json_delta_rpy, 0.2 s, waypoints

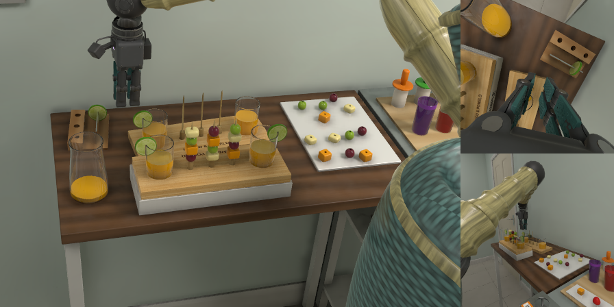R 841 132 142, 1 3 -100, 94 -33 0, 20. Base. Camera -300 770 955, 62 -51 -59, -60 -80 7

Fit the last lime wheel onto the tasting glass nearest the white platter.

{"arm": {"position": {"x": 43.4, "y": 9.4, "z": -13.9}, "rotation": {"roll": 2.8, "pitch": -0.9, "yaw": -3.8}}, "base": {"forward": -0.1, "left": 0.0, "turn_left": 0.0}}
